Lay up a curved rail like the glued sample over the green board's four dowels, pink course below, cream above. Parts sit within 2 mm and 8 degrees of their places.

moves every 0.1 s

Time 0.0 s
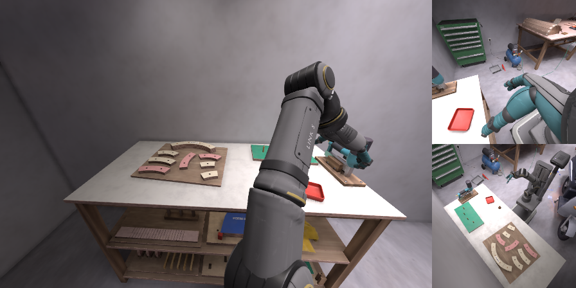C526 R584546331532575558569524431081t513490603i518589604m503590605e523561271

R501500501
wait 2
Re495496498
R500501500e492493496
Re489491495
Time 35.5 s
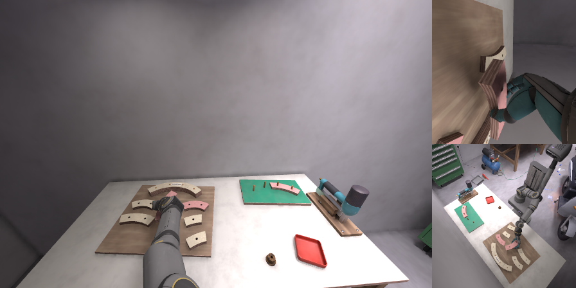C526 R444645374507571570400500509038t513516604i518566605m504566605e490587270

R520491508500505501500
R534490514500509500500
R545494518500511500500e508491505
R553497521500513500500
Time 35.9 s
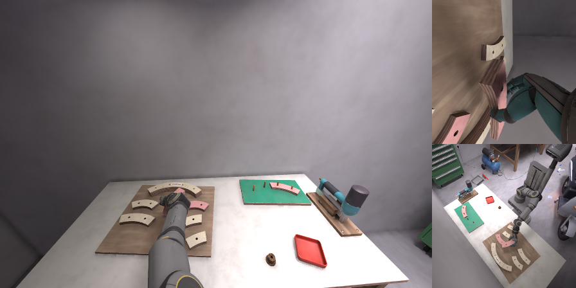C526 R455642379513571570402500519038t513516604i518566605m504566605e492584270

R556499521500513500500
R557500522500513500500
R557500522500513500500
R557500522500514500500e505499515
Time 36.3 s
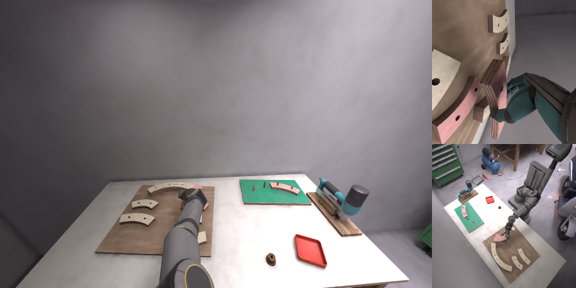C526 R476642387524571566406499535038t513516604i518566605m504566605e494583274

R556499522500514499500e506499517
R557499522500513500500
R557500523500513500500
R557500522500513500500
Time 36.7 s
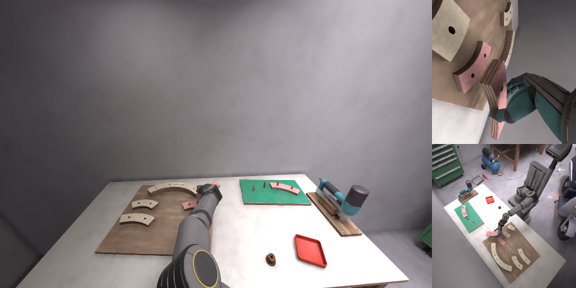C526 R497642395535571561414500550038t513515604i518566605m504566605e496583281

R556499522500513500500
R557499522500514500500
R557499523500514500500e512506526
R557499523500513500500e514506527
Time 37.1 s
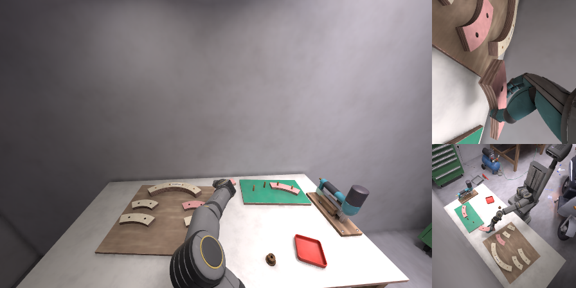C526 R519642403546571554424500565038t513515604i518566605m504566605e499586290

R557499523500513500500e515508528
R557500522500513499500e515512528
R556500522500513500500
R556499522500513500500
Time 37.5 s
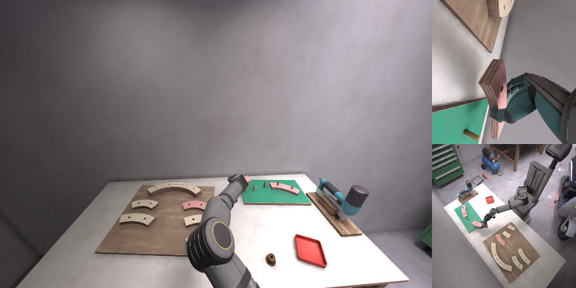C526 R537642410553571546434500575038t513515604i518566605m504566605e505590301

R557499523500513500500
R557500523501513500500
R555502522501513500500
R549505519501512500500
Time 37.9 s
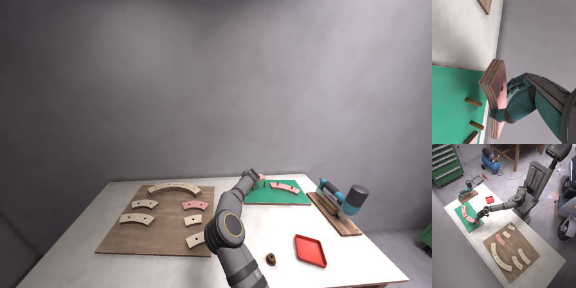C526 R561643420561571535450500587038t513515604i518566605m504566605e514597312

R540509516500510499500
R527514511500507499500
R514516506501504500500
R505511502501502500500
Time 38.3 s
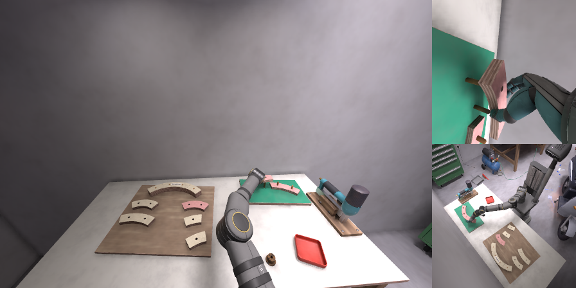C526 R572647424565571528459501591038t513515604i518566605m504566605e520604318

R502505500
hold
hold
hold
R500500500
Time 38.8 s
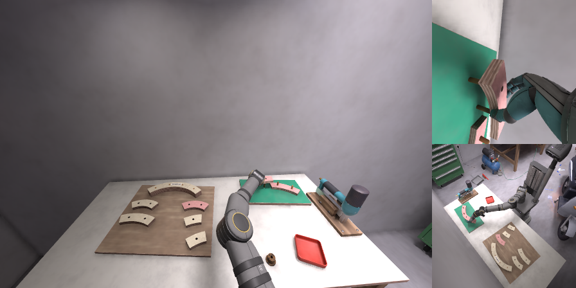C526 R573649424565570528460500592038t513515604i518566605m504566605e520605318

R499502500
R499504500
R499504499
R500504499
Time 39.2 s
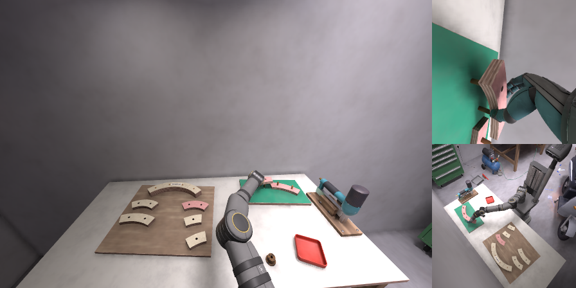C526 R572650424565570528460500592038t513515604i518566605m504566605e520606318

R501503500500500501500
R501504500
R501505500
R500506500
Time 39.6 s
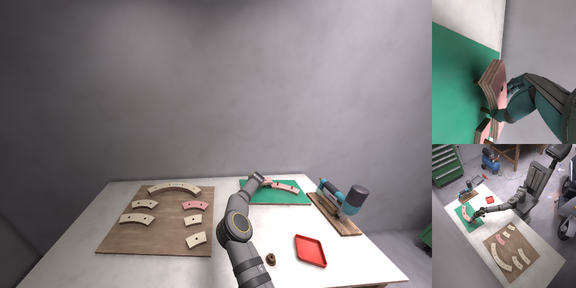C526 R572652424564571528460500592038t513515604i518566605m504566605e520606318

R501506500
R500506500
R501507500
R500506500
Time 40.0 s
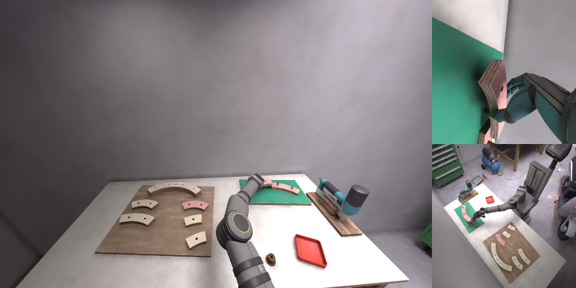C526 R572654424565571528460500592038t513515604i518566605m504566605e520607319

R501506500
R500506500
R501505500
R500504500
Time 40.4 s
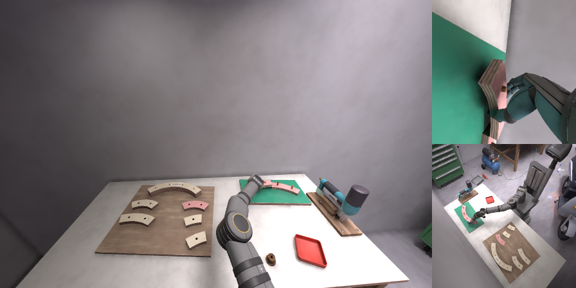C526 R572657424565571528460500592038t513515604i518566605m504566605e520608319

R500503500
R500504500
R501505500
R501506500
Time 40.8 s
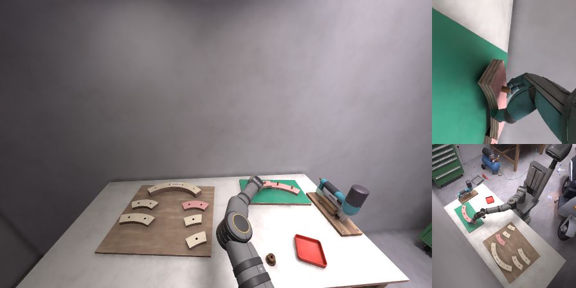C526 R572658424565571528460500592038t513515604i518566605m504566605e520608319

R501506500
R500505500
R500505500
R500504500
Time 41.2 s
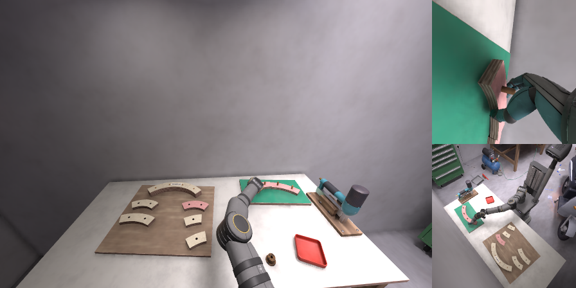C526 R572661424565571528460500592038t513515604i518566605m504566605e520609319

R501503500
R501502500
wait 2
Rt501515497i499490499m500494499
Rt500499500i501500500m500499500
